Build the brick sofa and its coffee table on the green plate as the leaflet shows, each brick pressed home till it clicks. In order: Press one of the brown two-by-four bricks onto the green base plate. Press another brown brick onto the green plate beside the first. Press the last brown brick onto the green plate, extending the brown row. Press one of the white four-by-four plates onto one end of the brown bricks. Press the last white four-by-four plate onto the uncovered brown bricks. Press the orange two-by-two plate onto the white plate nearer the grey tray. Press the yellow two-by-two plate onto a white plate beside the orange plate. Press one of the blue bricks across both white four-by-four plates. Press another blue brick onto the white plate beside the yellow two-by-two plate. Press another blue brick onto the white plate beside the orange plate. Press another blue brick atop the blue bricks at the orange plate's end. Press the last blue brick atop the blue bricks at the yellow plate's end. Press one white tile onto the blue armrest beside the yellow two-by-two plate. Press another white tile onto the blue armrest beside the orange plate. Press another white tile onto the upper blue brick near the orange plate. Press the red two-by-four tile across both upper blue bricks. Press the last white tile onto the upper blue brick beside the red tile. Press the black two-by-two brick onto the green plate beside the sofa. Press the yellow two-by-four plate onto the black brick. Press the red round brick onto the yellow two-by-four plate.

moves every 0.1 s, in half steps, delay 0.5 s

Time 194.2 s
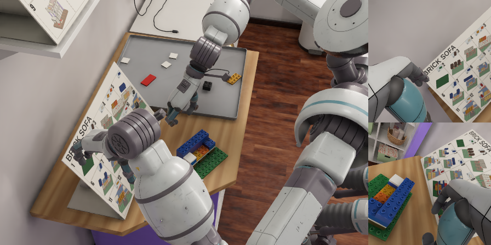C548 R498775501496600505428500431028t524525633i525591635m509555593e577705614 L451723407501600500587500451119t521514652i530370654m506370654e535745339

R479520610505496504500e548522533
R478518609e543524528
R480520608504498503500e539524524
R478520609504498503500e541522523
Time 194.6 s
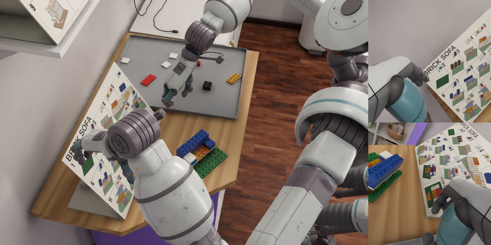C548 R494776524493600507429500429028t524525633i525591635m509555593e589707624 L451722407500600500587500451119t521514652i530370654m506370654e535745340

R479518610505498504500e536520519
R480518608504498503500e529524516
R482516602504496503500e526522513
R482516595502496503500e519522510
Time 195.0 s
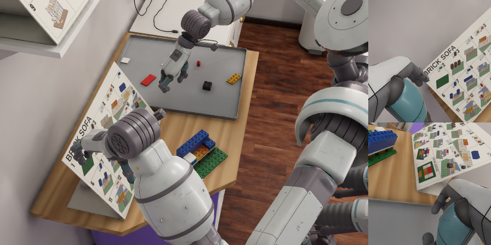C548 R490780547491599509431500428028t524525633i525591635m509555593e600712631 L451722407500600500587500451119t521514652i530370654m506370654e535745339

R485514584503498505500
R488518569505498504500
R491520553
R494522533
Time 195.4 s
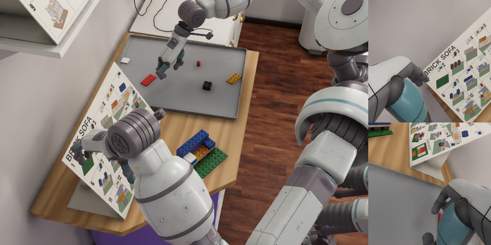C548 R485783570488599511432500426028t524525633i525591635m509555593e607717635 L452723407500600500587500451119t521514652i530370654m506370654e535745340

R496524518503500501500
R497518506
R498510501501500502500
hold
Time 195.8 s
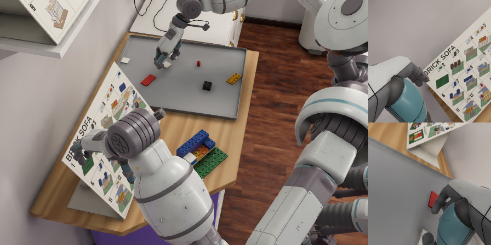C548 R482787588485598512434500425028t524525633i525591635m509555593e611722637 L451722407500600500587500451119t521514652i530370654m506370654e535745340

hold
hold
R502510499t500504500i501496500
R502518499t500505500i501495500e500500500
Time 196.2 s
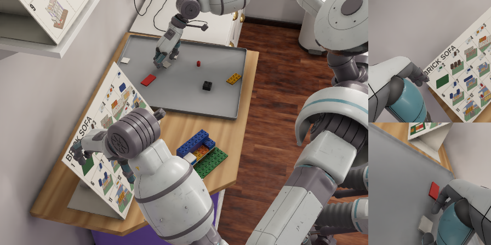C548 R481791593485598513435500424028t524525633i525591635m509555593e611724637 L451723407500600500587500451119t521514652i530370654m506370654e535745339

R502516499i501495500
R499506498t500503500i500495500
R499502498t500502500i500495500
R500502500t500502500i500495500
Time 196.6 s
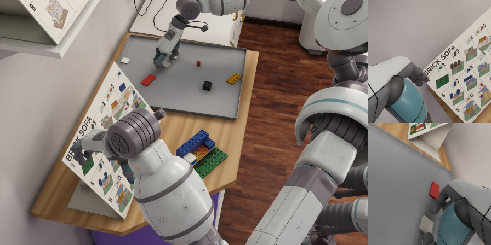C548 R481792593484598513435500424028t524525633i525591635m509555593e612725638 L451722407500600500587500451119t521514652i530370654m506370654e535745339

Rt500503500i501495500
Rt500503500i501495500
Rt500504500i501495500
Rt500499500i500499500
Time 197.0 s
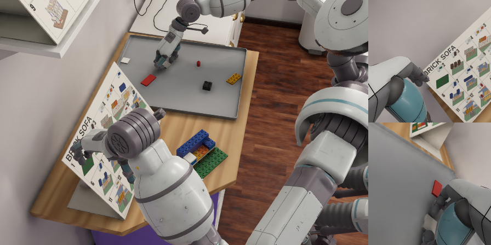C548 R481794592484598513435500424019t525530633i526585635m509555593e611725637 L451723407500600500587500451119t521514652i530370654m506370654e535745339

Rt500501499i500498499m500500499
R500500500t500504498i500496497m500499496
R500496500t500505498i501495498
R500490500m500500496
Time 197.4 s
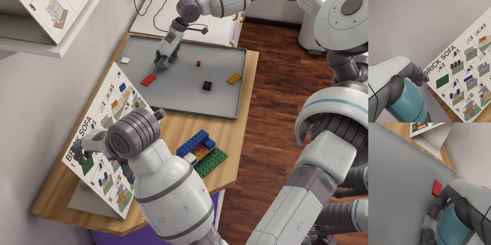C548 R482794593484598513435500424014t525533633i526579636m509555593e611725637 L451722407500600500587500451119t521514652i530370654m506370654e535745339

R500480500t500505498i501493498m500500496
R500472500i501493497m500500496
R500466500m500500496
R500468500
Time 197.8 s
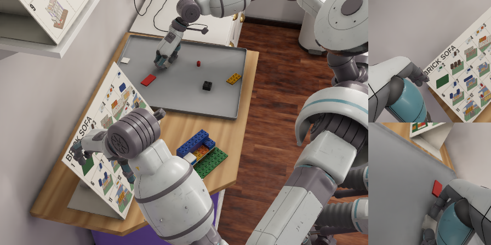C548 R482794593484598513435500424013t525533634i526579635m509554590e611725637 L451723407500600500587500451119t521514652i530370654m506370654e535745339

R498474501m500500496
R500484500
R500492500m500500496
hold
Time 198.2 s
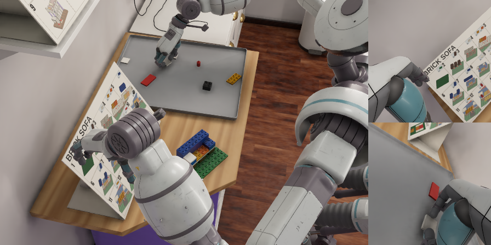C548 R482790593484598513435500424012t525534634i526579636m509554585e612724638 L451723407500600500587500451119t521514652i530370654m506370654e535745339

Rm500501498
hold
R499500498
R502496495
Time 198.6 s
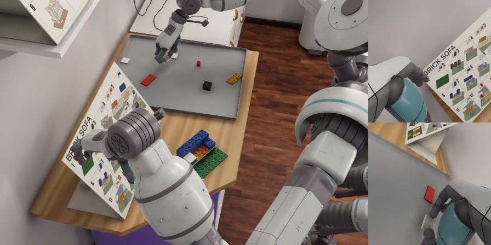C548 R482785593484598513435500424013t525533634i526579636m509554581e612722638 L451723407500600500587500451119t521514652i530370654m506370654e535745339

R506494485e500488500
R512494473500502500500
R516494459
R519492444
R524490432499502498500
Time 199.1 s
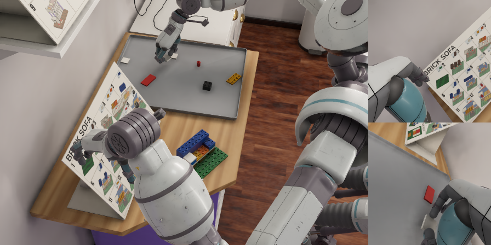C548 R481785592484598513435500424013t525533634i526579636m509555579e612722638 L451723407500600500587500451119t521514652i530370654m506370654e535745339

R530488419e496476497
R532486411e490472494
R536482404e490472494
R536480401e483476491
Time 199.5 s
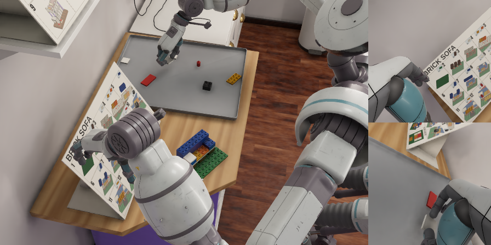C548 R484784586484598514434500425013t525533634i526579636m509555579e612720638 L451722407500600500587500451119t521514652i530370654m506370654e535745339

R536480401499502498500e481478490
R535480402e473476485
R535480400e470474483
R535480400e466476480
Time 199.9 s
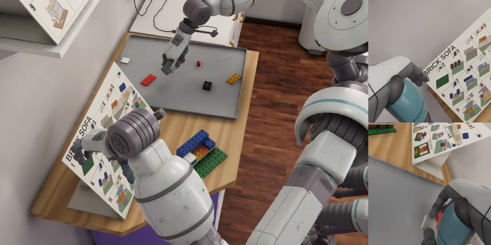C548 R490781569485598514433500426013t525533634i526579636m509555579e611715637 L451722407500600500587500451119t521514652i530370654m506370654e535745339

R537484399497502499500e462480478
R536486401
R535490400
R537492399
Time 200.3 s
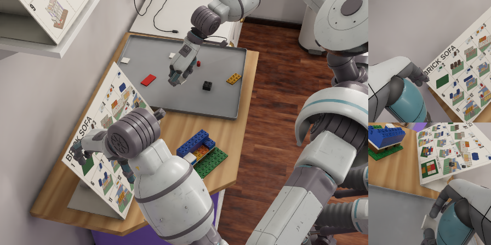C548 R497777548486598514432500426013t525533634i526579636m509555579e607710635 L451722407501600500587500451119t521514652i530370654m506370654e535745339

R537498399499500498500e442484459
R537500399
R535500400500502500500
R536502401
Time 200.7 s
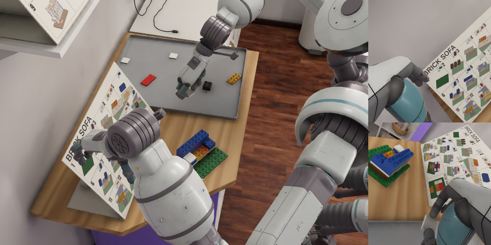C548 R505774527486598513431500427013t525533634i526579636m509555579e599706630 L451723407501600500587499451119t521514652i530370654m506370654e535745339

R533498408e438490443
R531500416499500498500
R528502427499502498500
R524506436
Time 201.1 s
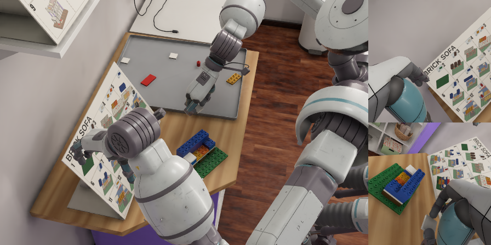C548 R512773506487598513431500427013t525533634i526579636m509555579e587703622 L451722407501600500587499451119t521514652i530370654m506370654e535745340

R517516453
R509526472
R504528486498502501500
R503524496e493514492
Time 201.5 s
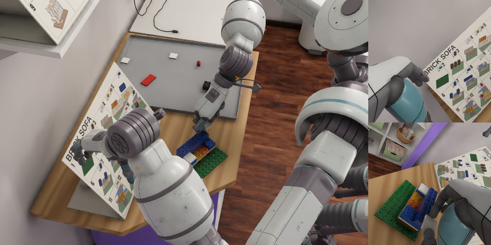C548 R519773487487598513430501428013t525533634i526579636m509555579e574702611 L451723407501600500587499451119t521514652i530370654m506370654e535745339

R502518499
R500512500
hold
R500502500
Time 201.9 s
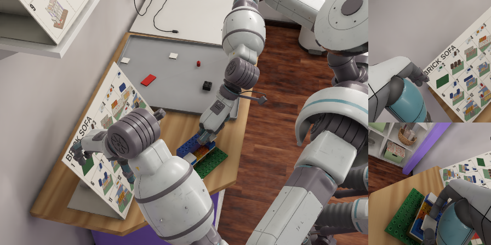C548 R522777478488598513430501429013t525533634i526579636m509555579e566704603 L451723407500600500587500451119t521514652i530370654m506370654e535745339

hold
hold
hold
R497502502501502497500
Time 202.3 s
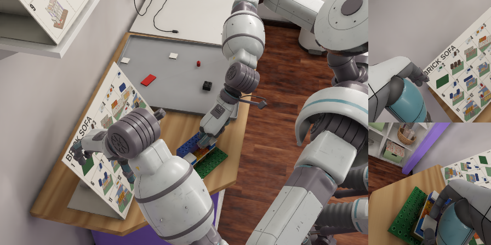C548 R522781478487598513429500429013t525533634i526579636m509555579e565707602 L451722407500600500587500451119t521514652i530370654m506370654e535745339

R494504501500502496500
R496506500
R498506501
hold
R499502503
R498502501
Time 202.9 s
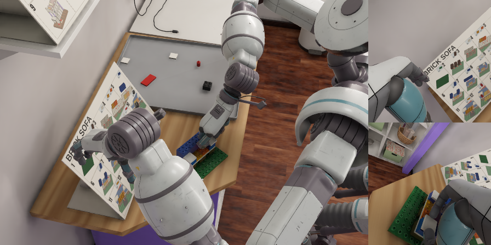C548 R522781478489599513429501430013t525533634i526579636m509555579e565707602 L451722407500600500587500451119t521514652i530370654m506370654e535745339

R498502501502500499500
hold
hold
hold
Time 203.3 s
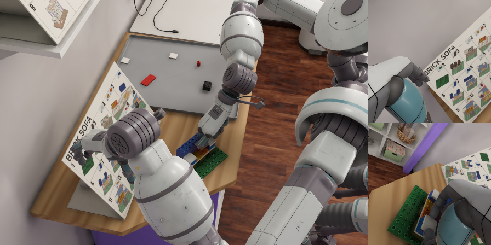C548 R521782478489599512429501430013t525533634i526579636m509555579e565708602 L451723407500600500587500451119t521514652i530370654m506370654e535745339

R500508500t500507497i501492497m500501501
R500514500t500513494i502487494m500500502
R500520500t501518492i503482492m500500501
R500526500i504482491
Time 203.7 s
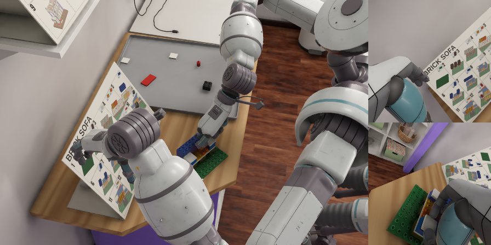C548 R521782479490599513429502430013t525533634i526579636m509555579e565708602 L451723407500600500587500451119t521514652i530370654m506370654e535745339

R500526500m500501499
R498530501i503481491
hold
hold
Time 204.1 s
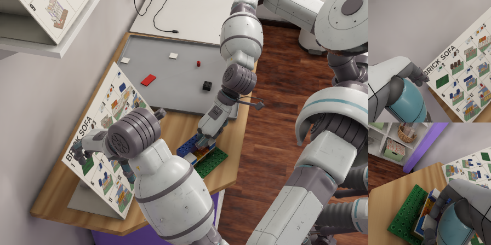C548 R521783479490599513429502430013t524534634i526579636m509555580e565708602 L452722407500600500587500451119t521514652i530370654m506370654e535745339

hold
hold
R497512502t502509497i502490496
R497502502t500500501i500499500
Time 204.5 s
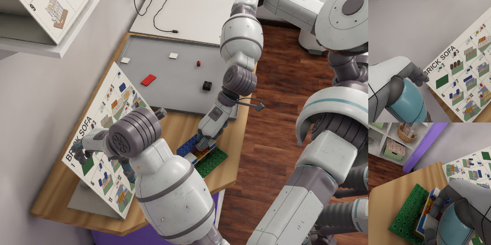C548 R521784479489599513428501430014t523534633i526580635m509556579e565710602 L452722407500600500587500451119t521514652i530370654m506370654e535745340

R498498501t500499500i500501500e502492503
R498494501e502486499
R498484501t500498500i500501500
R497474504t500498500i500501500
R490466515500498500500t500495500i499506500m500499504
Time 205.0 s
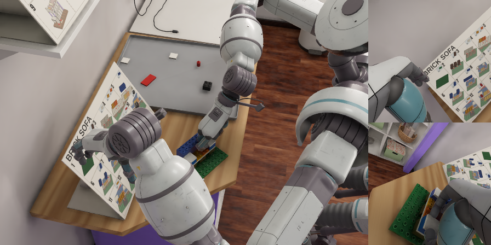C548 R521784478490599513429502430014t523534633i526580635m509556579e565710602 L452722407500600500587500451119t521514652i530370654m506370654e535745339

R480464530500496500500t501492500i499510500m500500507
R464470550500492500500m500500507
R455482567500490500500t501497500m500500507e544490546
R446490579501490502500m500499506e547492547
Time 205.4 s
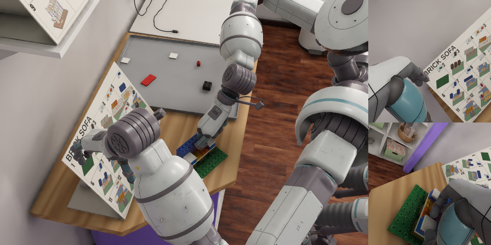C548 R521782479490599513429502430016t523532633i526581635m509556579e565707602 L451722407500600500587500451119t521514652i530370654m506370654e535745340

R439496587501490502500m500499505e547502547
R436498591500490500500m500499503e548506544
R435502592500490500500e544510542
R433498593499490503500m500500501e536512530
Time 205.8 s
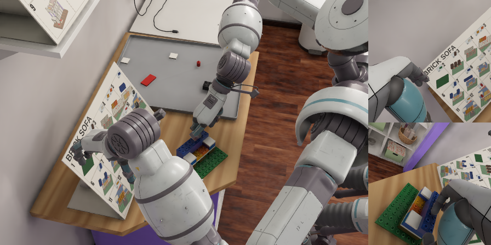C548 R516775486489599513432502427028t524524633i525590635m509556586e570704607 L451723407500600500587500451119t521514652i530370654m506370654e535745340

R436508594500492500500e530524529
R434506595501492502500e524524523
R433504593501490502500e520526519
R436510594501490502500e516532516
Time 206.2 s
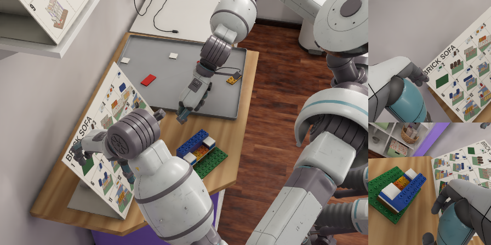C548 R503774504487598512437502422027t524525633i525591635m509554592e580704616 L451722407500600500587500451119t521514652i530370654m506370654e535745339

R435512592501490502500e508532509
R435516592501490502500e503534505
R435518592501490502500e496538500
R436516594501490502500e491538496
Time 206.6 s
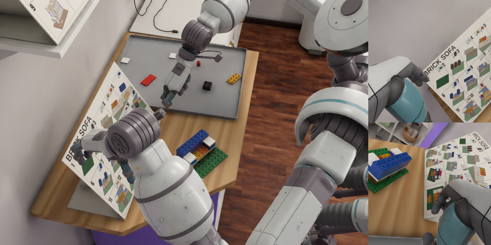C548 R490775524486598512443501418027t524525633i525591635m509555593e586707622 L451722407500600500587500451119t521514652i530370654m506370654e535745339

R437520593501490502500e486538492
R435516592501492502500e478532485
R435518592501492502500e473532481
R435518592501490502500e467530475
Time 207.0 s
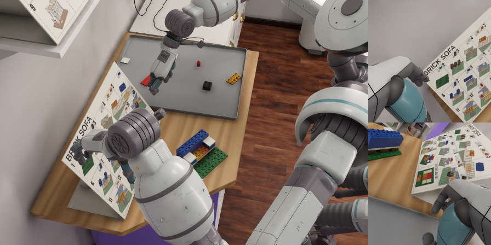C548 R476777543484598510449501414027t524525633i525591635m509555593e588715624 L451722407500600500587500451119t521514652i530370654m506370654e535745340

R435516592501490502500e461524467
R437516588501490502500e454520459
R438512585503492501500e449518451
R442512581503492501500e443512443
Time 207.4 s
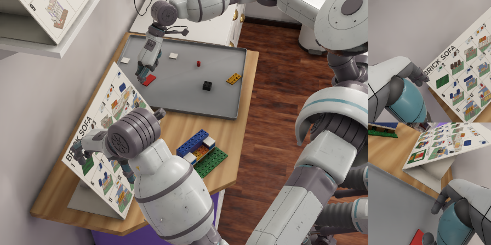C548 R463781563483598509456500410027t524525633i525591635m509555593e586722623 L452722407500600500587500451119t521514652i530370654m506370654e535745340

R448514571503490501500e438504434
R457514559504490503500
R467518544504492503500
R479522528503496501500
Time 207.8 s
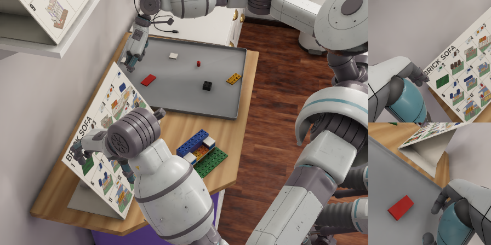C548 R450784582482598507463499407027t524525633i525591635m509555593e578728616 L451722407500600500587500451119t521514652i530370654m506370654e535745339

R487524514503496501500
R494518506
R498510501
hold
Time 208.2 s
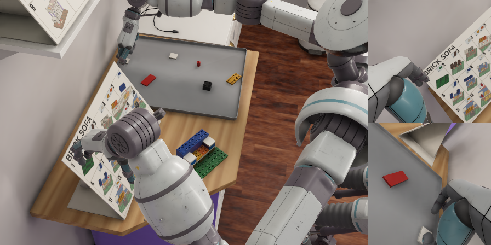C548 R440787596480598505470499405027t524525633i525591635m509555593e565731603 L451723407500600500587499451119t521514652i530370654m506370654e535745339

hold
hold
hold
R497510499t500502500i500498500
